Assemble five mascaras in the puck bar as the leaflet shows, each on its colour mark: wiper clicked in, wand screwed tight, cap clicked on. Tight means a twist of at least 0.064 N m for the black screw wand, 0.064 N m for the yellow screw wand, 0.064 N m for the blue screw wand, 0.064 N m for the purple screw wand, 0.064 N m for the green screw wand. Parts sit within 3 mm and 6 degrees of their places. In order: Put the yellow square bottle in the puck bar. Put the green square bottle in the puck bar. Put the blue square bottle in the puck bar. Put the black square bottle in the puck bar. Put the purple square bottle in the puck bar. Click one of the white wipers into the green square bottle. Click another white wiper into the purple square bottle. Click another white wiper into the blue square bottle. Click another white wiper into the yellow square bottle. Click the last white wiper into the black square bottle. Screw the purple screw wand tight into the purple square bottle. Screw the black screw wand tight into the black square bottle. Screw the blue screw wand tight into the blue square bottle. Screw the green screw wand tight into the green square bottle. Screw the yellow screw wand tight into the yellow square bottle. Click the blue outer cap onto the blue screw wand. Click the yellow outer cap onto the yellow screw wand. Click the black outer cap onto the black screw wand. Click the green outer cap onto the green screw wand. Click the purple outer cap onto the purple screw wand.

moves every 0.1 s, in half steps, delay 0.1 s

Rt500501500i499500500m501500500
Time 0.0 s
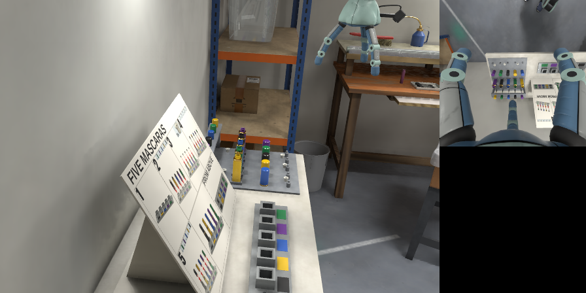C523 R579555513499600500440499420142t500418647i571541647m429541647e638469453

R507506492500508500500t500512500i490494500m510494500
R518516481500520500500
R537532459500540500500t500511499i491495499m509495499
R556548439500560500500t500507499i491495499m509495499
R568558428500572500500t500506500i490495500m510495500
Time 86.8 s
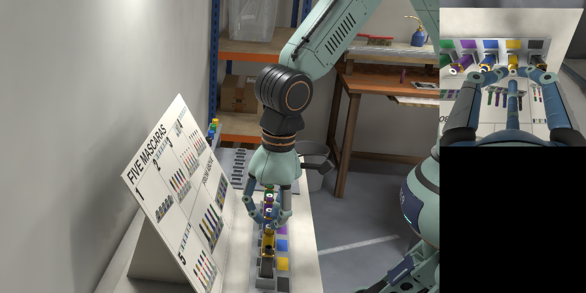C523 R524611421500600500441500419014t500485647i513508647m487507647e580489454

Rt500506500i495497500m505497500
Ri494497500m505497500
Rt500505500i494497499m505497499
Rt500506499i494497499m505497499
Rt500502499i497498498m503498498
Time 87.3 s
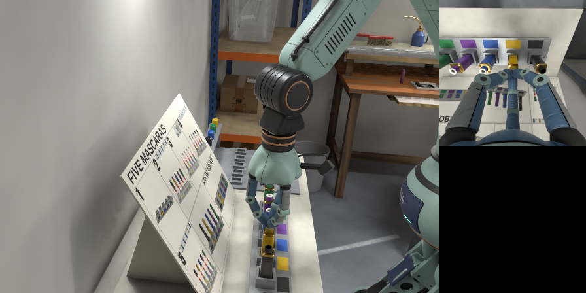C523 R524611421500600500441500419000t500492647i507504647m493504647e580489454

Rt500507496i490494494m509495494
R500504500t500513493i483490489m517490489
R500508500t500517490i479488484m521488485
R500510500i479488485
R500510500
R500508500
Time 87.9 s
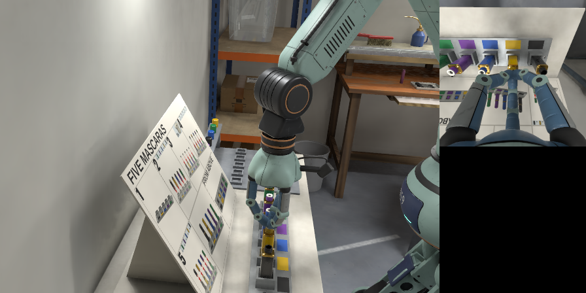C523 R524612421500600500441500419000t500494646i505503646m494503646e579490453

R500510500
hold
hold
R501494502t500509495i486492491m514492491
R500476507500502500500t500475507i516510506m484510506
R495460529498508504500t500440506i550529506m450529506
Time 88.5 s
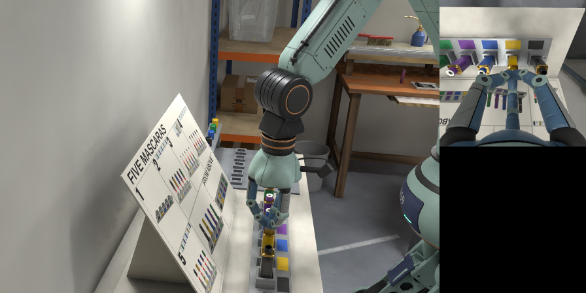C523 R524611421500600500441500419000t500493646i506503647m494503646e580489454

R488456557496518508500t500431501i558534503m441535502
R484464588494534515500t500453496i551529496m449530496
R480478611489550521500t500473493i529517492m471517493
R479490620483560523500t500488496
R480498619478564524500
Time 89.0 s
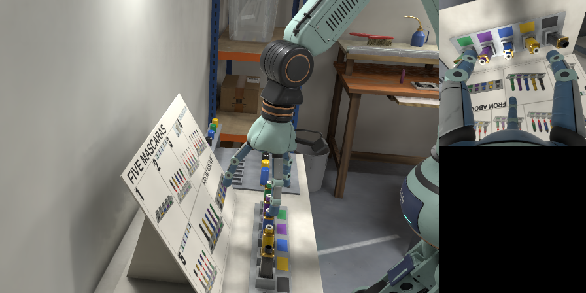C523 R520603442486599494420486441142t500420648i568539649m432540648e589480468

R482502605477560523500i502501499m499501499
R484504591477554520500t500500499
R485506579478546517500t500501500
R488506570480540513500
R491508557481534512500
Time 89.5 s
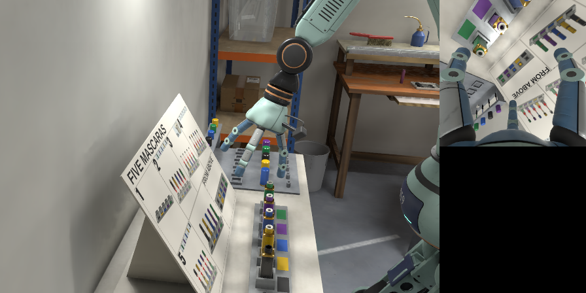C523 R515603470462592486408462496142t500417646i571541647m429541647e592477479

R492508549483530511500t500501500
R489508549483528511500
R489508554479530511500
R484514578467542513500
R479520604457552516500
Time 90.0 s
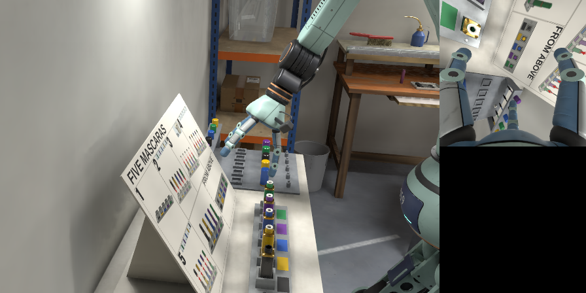C523 R512606483450585482414456527142t500418646i571541647m429541647e589480487

R476524617453554518500
R476530619452550517500
R478538610455540514500
R482542595463532511500
R489538564478520507500
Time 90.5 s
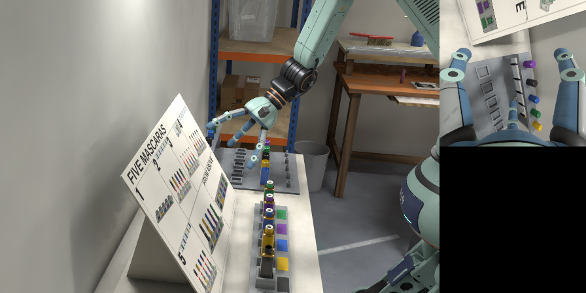C523 R506614513431568476443469576142t500418646i571541647m429541647e579494509

R493532533490510503500
R497518512
hold
hold
hold
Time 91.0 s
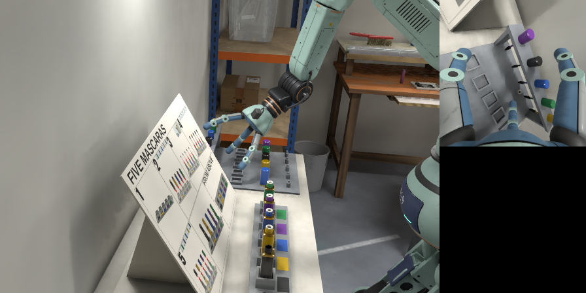C523 R505619520427564476449474582142t500418646i571541647m429541647e577498514

hold
R481504502
R465508504
R458510504
R461508505
R468506504
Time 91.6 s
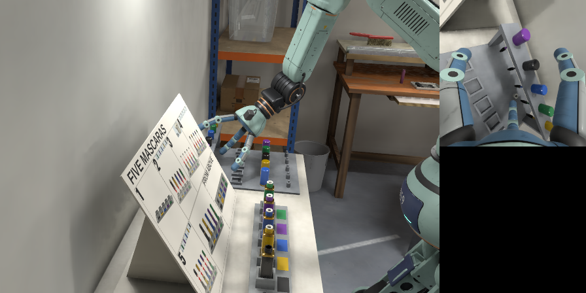C523 R498621521428564476449474582142t500418646i571541647m429541647e574502514

R478504501
R487504500
R496508501
R500510500
R501508502
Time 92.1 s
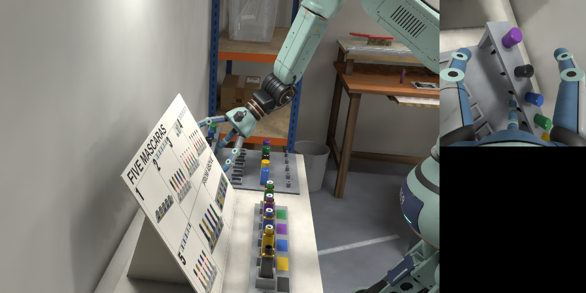C523 R494622521428564476449474582142t500418646i571541647m429541647e572505514

R506504501
R512502499
R513500497498500501500m498499499
R513500497
R513500500m497498499
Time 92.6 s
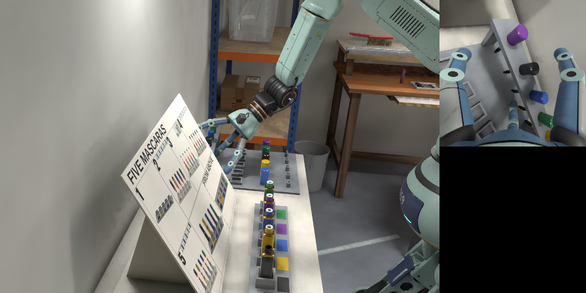C523 R496623521427564476449473582142t500418646i571541647m430542647e573504514

R513502500
R513502497
R513502497
R513502497m497498499
R514500499m496498499
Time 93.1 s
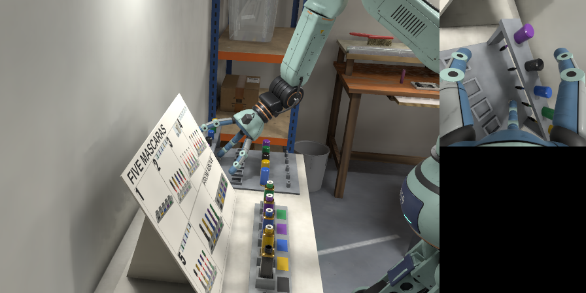C523 R499623521427564476449473582142t500418646i571541647m430542647e574503514

R514500499
R512502499
R512502499
R513502500
R510502500
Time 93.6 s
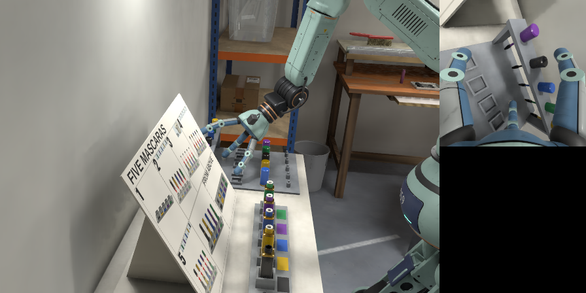C523 R503623520427564476449473582142t500418646i571541647m429541646e575502515

Rm496498500
hold
R499502498
hold
R500502500
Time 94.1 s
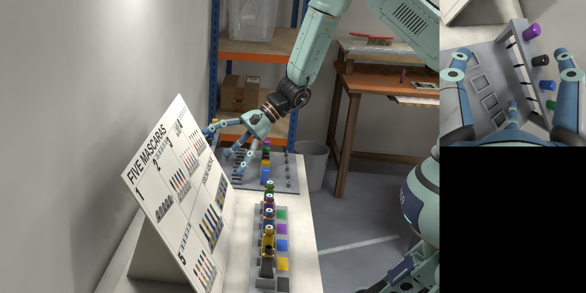C523 R504623520427564476449473582142t500418646i571541647m429541647e575502515

R503494500m497498499
R507484500m497498498
R518478497
R526474498503498498500t500505500i495497500m507498500
R516464505520486487500t500512500i490494500m513496501
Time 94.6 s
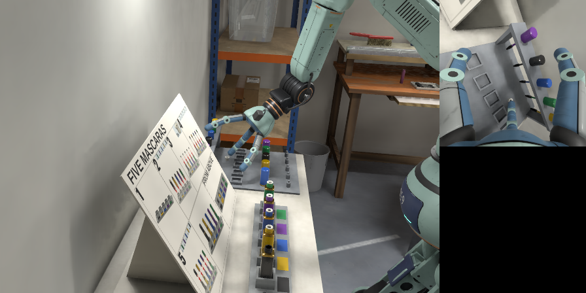C523 R507619520428565476449473582142t500419647i570540647m428539646e578497514

R502456516536474475500t500512500i490495500m513496501
R494458525542468470500t500510500i491495499m511495500
R492468529541466468500t500506500i491495500m509495500
R493474530540466470500t500505500i491495500m509495500
R492476532538464468500t500505500i490494500m510495500
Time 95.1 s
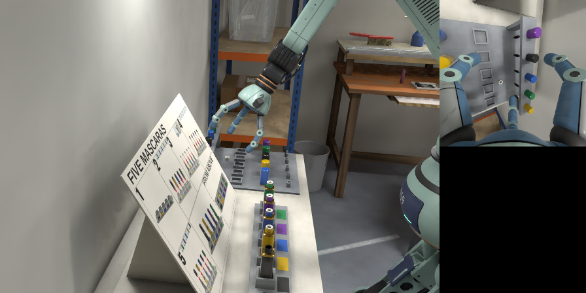C523 R508610526453587485421466552111t500435647i554532647m446531647e584488505

R490480536534462466500t500506500i491494500m510495500
R490486540532462463500t500507500i491494500m509494500
R493492540529466465500t500508500i490494500m510494500
R495500536522472473500t500509500i490494500m510494500
R497504525514482482500t500509500i490494500m510494500
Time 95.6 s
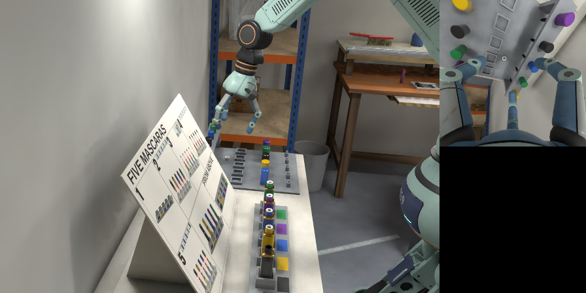C523 R506607536483599499403483515082t500445647i540523647m460523647e579492504

R499504511505492491500t500508500i489494500m511494500
R500502503t500510500i489494500m511494500
Rt500512500i489494500m511494500
Rt500512500i489494500m511493500
Rt500512500i489494500m511493500
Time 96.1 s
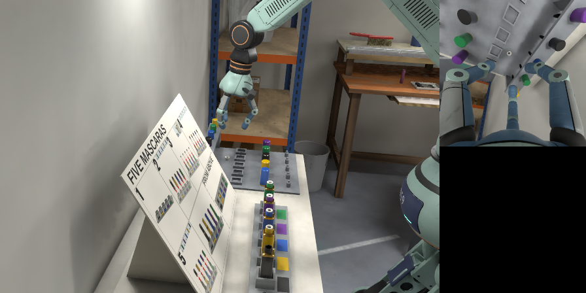C523 R506607538487599501401487511044t500463647i523513647m477513647e577494505

Rt500513500i490494500m507496500
Rt500513499i494497499m506497499
Rt500513499i496498499
Rt500502499i495497498m506497498
Rt500501500i499499500m501499500
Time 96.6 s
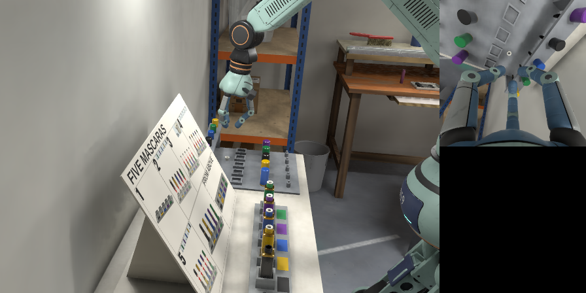C523 R506607538487599501401487511022t500479646i515509646m484509646e577494505

Rt500502500i497498499m503498499
Rt500510497i491495495m509495495
Rt500504501i501501501m499500501
Rt500501499i498499499m502499499
Rt500498502i506503503m495503503
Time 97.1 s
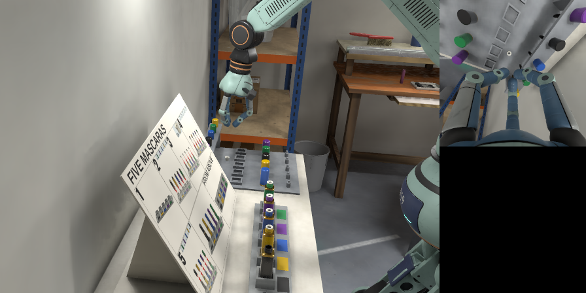C523 R506607538487599501402487511013t500483646i511507645m488507645e577494505

hold
hold
R500512500
R500526500
R500548500
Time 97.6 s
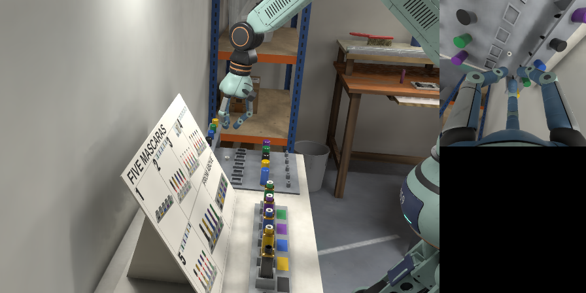C523 R506610538487599501401487511018t500482647i515508647m486508647e576495505

R500566500
R500576500
R500574500
R500556500
R500536500
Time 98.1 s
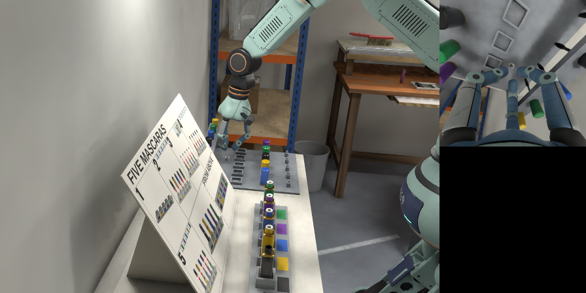C523 R506628538487599501401487511018t500482647i515508647m486508647e570504509

R500516500
hold
hold
R496504498
R493508498
R494512499
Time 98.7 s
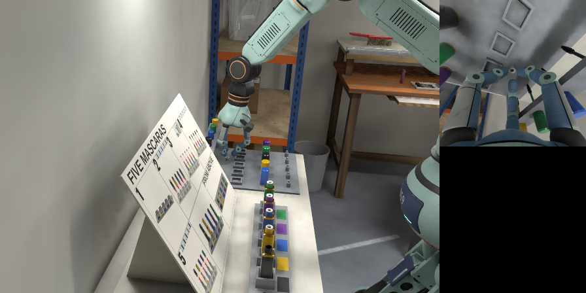C523 R506630538487599501401487511018t500482647i515508647m486508647e568506509

R496514501
R496516501i500501500m499501500
R496514501t500505500i496499500m503499500
R497510500500500493500t500503499i497499499m503499499
R500506500499500488500i497499499m504499499
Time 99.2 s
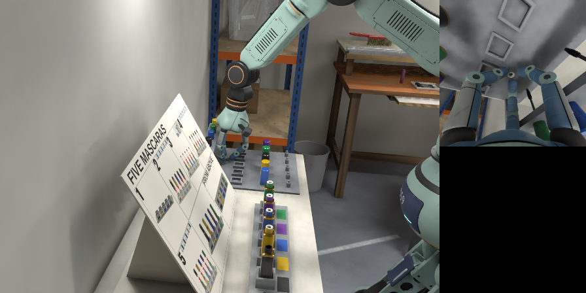C523 R505634538488599501401488511014t500485647i513507646m487507646e567509510

R500504500t500502499i497499499m504498499
hold
R500502500
hold
hold
R503492500
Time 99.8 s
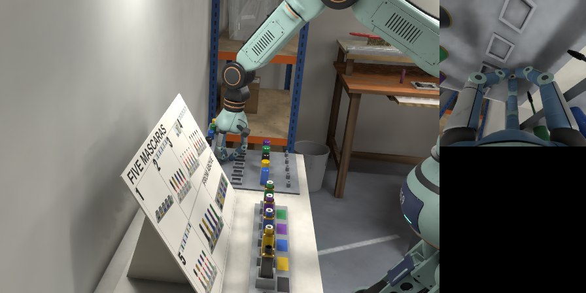C523 R505634538492600501401491511011t500487646i512506646m489506646e566510510

R506480501
R510468500
R514462495
R513458480
R508458458500496497500
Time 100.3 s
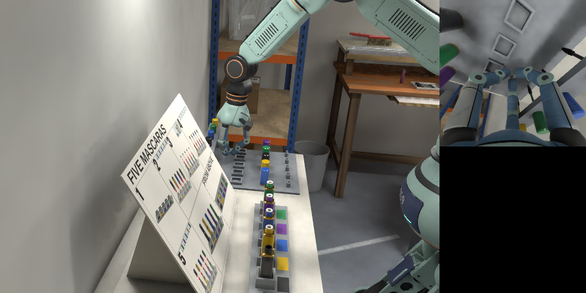C523 R508626536491600501401491511011t500486646i512506646m489506646e570503507

R510460424500488497500
R512464395502482499500
R514470381502476499500i499499499
R516474377499472498500
R515476372498470497500
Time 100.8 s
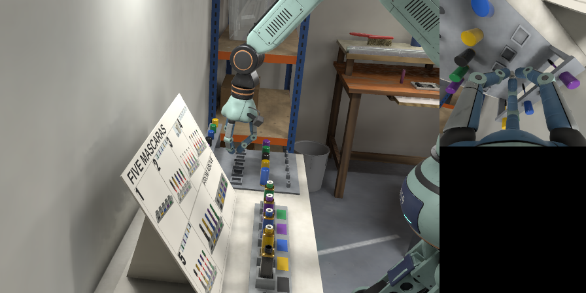C523 R511617512492600501400492496011t500486646i512506646m489506646e575492493

R514480373499468498500
R515482372499466498500
R515484372500464497500
R515484372499462498500
R515486375499464498500
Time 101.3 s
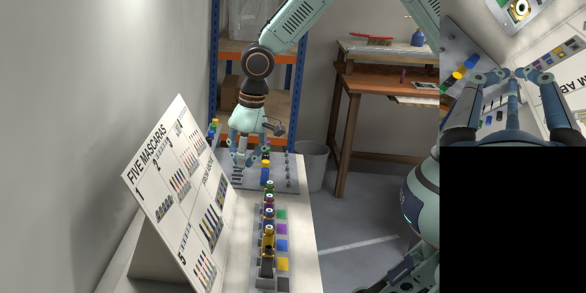C523 R515612477494600499406494465011t500486646i512506646m489506646e579486477

R515486372499464498500
R514488371499464498500
R514490371497464500500
R515492372497466500500
R515494372499470498500
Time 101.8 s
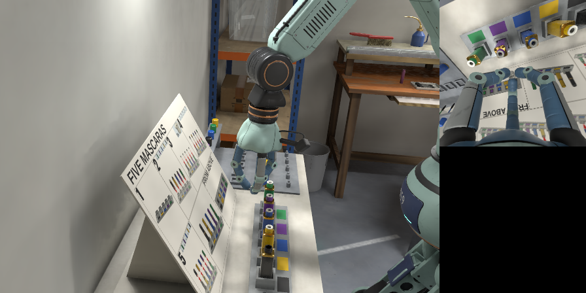C523 R518609443495600497423494436011t500486646i512506646m489506646e581486463

R513494372499472498500
R513498379497474500500
R513500389497480500500
R509504417497488500500
R507508450497494500500i499500500
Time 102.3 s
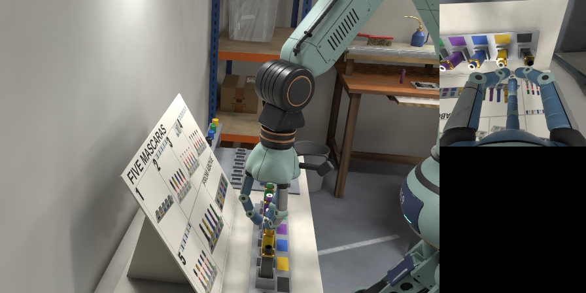C523 R522608410496600496440495420011t500486646i512506646m489506646e581491449

R503506478
hold
Ri499499500
hold
R498502501
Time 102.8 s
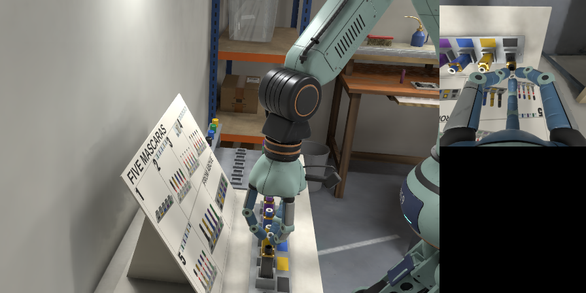C523 R523609406497600495441494420011t500486646i512506646m489506646e580491448

R498508501
R500514500
R500516500
R500512500
R500508500i498500499
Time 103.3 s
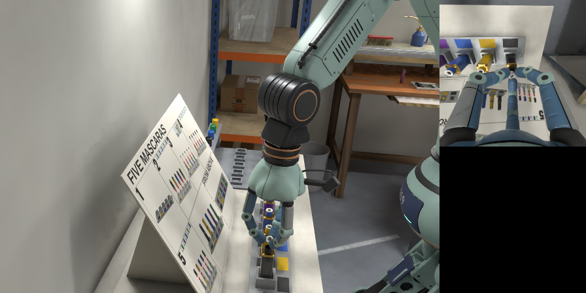C523 R522612406497600495441494420011t500486646i512506646m489506646e579493447

R500508500
R500510500
R500508500
R500506500
hold
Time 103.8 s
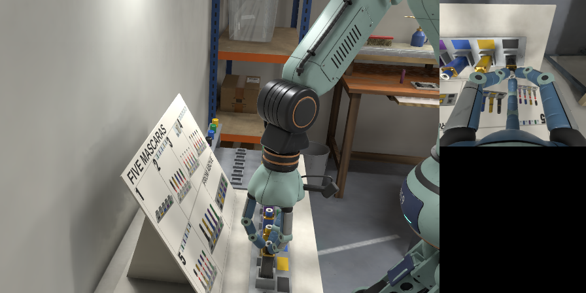C523 R522614406497600495441494420011t500486646i512506646m489506646e578494447

hold
hold
Ri500499500m501499499
Rt500501500i499500500m501500500
Rt500498500i502501500m498501500
Rt500496500i503502500m497502500
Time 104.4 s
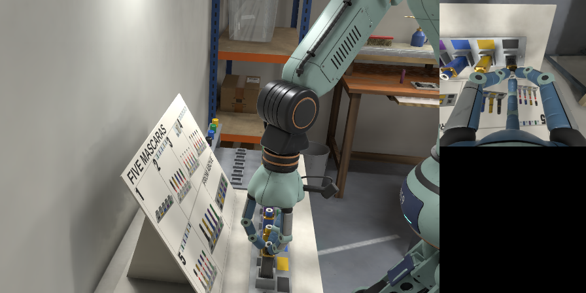C523 R522614406497600495441494420011t500487646i512507646m488507647e578494447

hold
Rt500498500m497501500
R500496500502500499500m498501500
R500490500506500498500
R500486500508500497500t500499500
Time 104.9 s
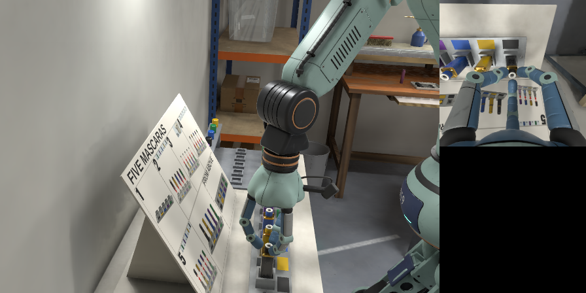C523 R522613406497600497441496419018t500483646i515508646m485508646e578494447

R500486500506500495500
R500488500505500496500
hold
hold
hold
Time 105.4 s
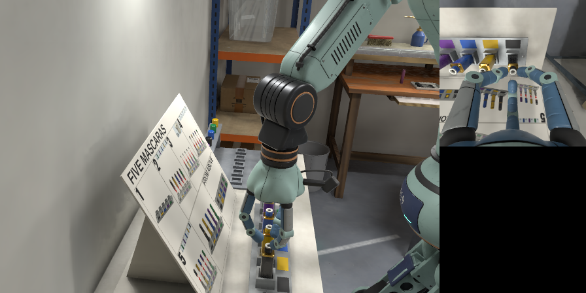C523 R523611406500600500441500419019t500482646i515509646m484509646e579494446

Rt500503500i496498500m504498500
hold
Rt500503500m504498500
Rt500503501i496498500m504498500
Rt500503501i496498500m504498500
Rt500504500i496498500m504498500
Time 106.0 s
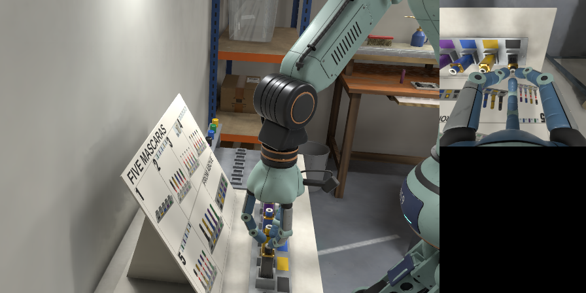C523 R523611406500600500441500419008t500487647i510506647m490506647e578494446

Rt500505500i496497500m504498500
Rt500505500i496497500m504498500
Rt500505500i496497500m504497500
Rt500505500m504498500
R500502500t500505497i493496496m506496496
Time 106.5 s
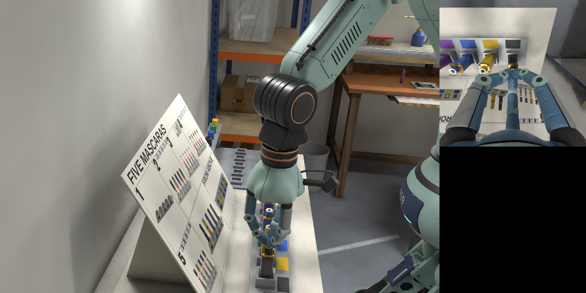C523 R523611406500600500441500419000t500492648i507504648m493504648e578494446

R500506500t500511494i485492491m514492491
R500510500t500517490i478488485m521488485
R500510500t500518490i477487484m522487484
R500508500i478487484
R500510500
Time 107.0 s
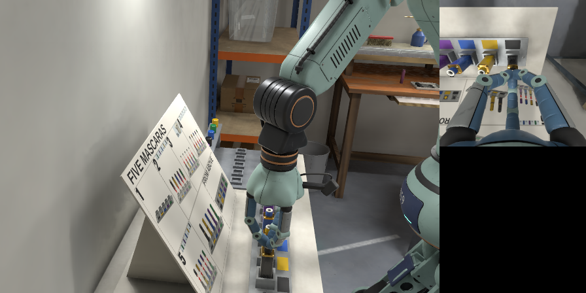C523 R523612406500600500441500419000t500493647i505503647m494503647e578495446

hold
hold
R500494503t500514491i481490486m519490486
R499472508t500502496i494497494m506497494
R489444531t500489500i509505499m491506499
R481428560t500485500i515509500m486509500
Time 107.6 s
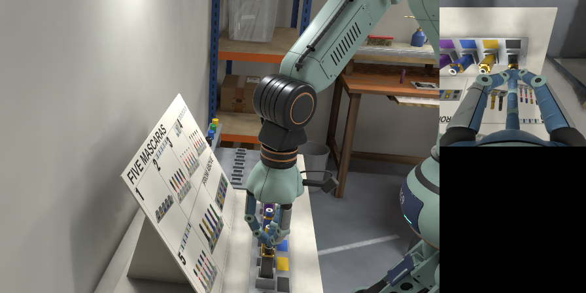C523 R522606409500600500441500419000t500491645i506503646m493503645e580492448

R473428586t500486501
R466432604
R464442611
R462450612
R462456618
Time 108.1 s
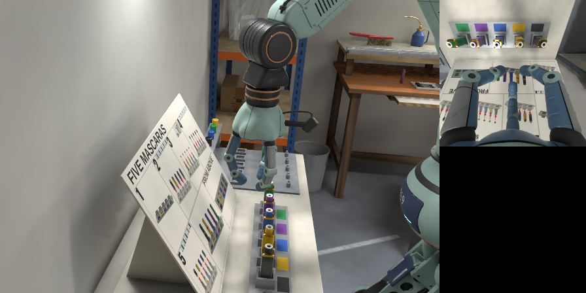C523 R514590433500600499441499419030t500477646i520512647m480512647e584483463

R460462619502500499500
R460470619
R461478620
R460486622
R460494622
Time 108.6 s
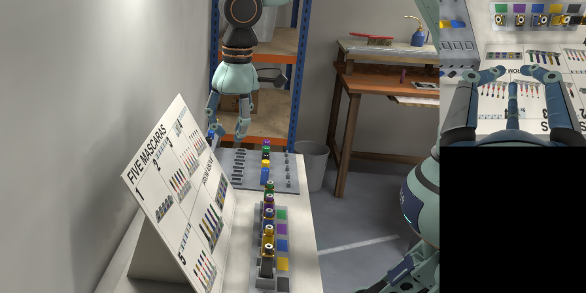C523 R504582466500600499441499419030t500477646i520512647m480512647e582484476

R460508622
R461522620
R462544612
R466566600
R474588575
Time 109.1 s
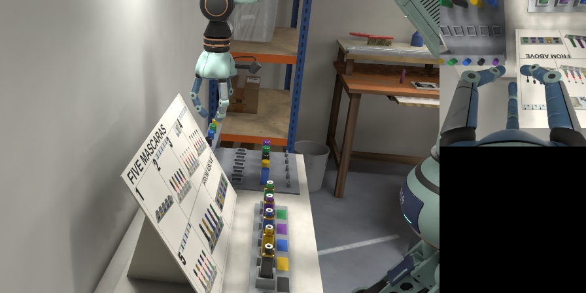C523 R494588497500600499441500419030t500477646i520512647m480512647e572494488

R482598549
R493582523
R498554507
R500526500
hold
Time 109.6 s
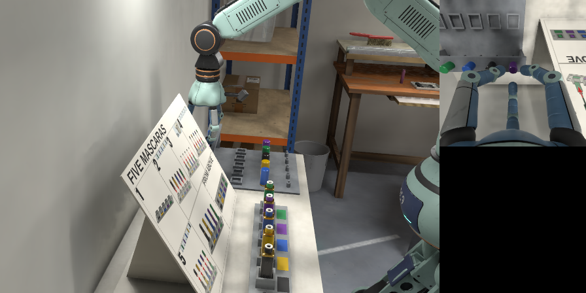C523 R491607507500600500441500419030t500477646i520512647m480512647e565503492

hold
hold
R500506497
R500512497t500504500i495497500m504497500
R500518497
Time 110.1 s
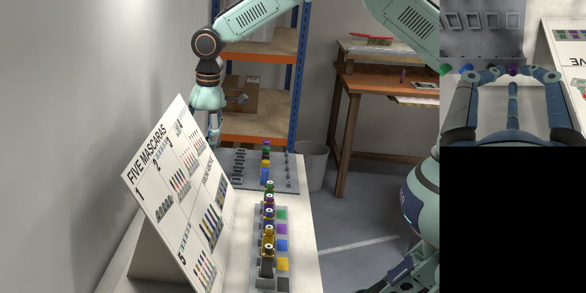C523 R491609507500600500441500419029t500477646i520511647m481511647e565503492

R500520497t500504500m504497500
R500516500t500504500i495497500m505498500
R500512500t500504500i495497500m504498500
Rt500504500i495497500m505498500
Rt500500501m502498500
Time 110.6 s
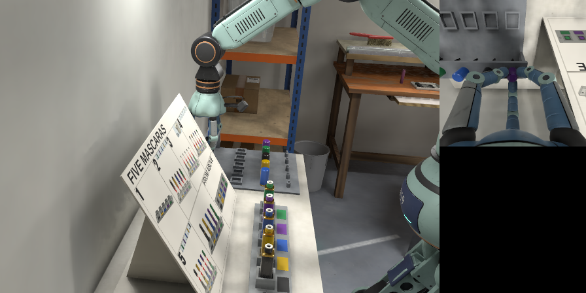C523 R491613506500600500441500419016t500483647i513508647m486508647e564505492

R500502500t500504498i493496496m507496496
Rt500510495i487492492m513492492
R500500500t500514492i482490488m518490488
R500492500i483491489
R500478500m517491490
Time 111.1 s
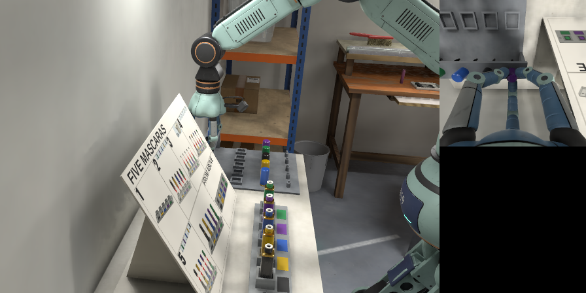C523 R491612506500600500441500419013t500485646i511507646m488507646e564505492

R500452500i484491490
R502428499m516490490
R504412495
R509408485
R525418461
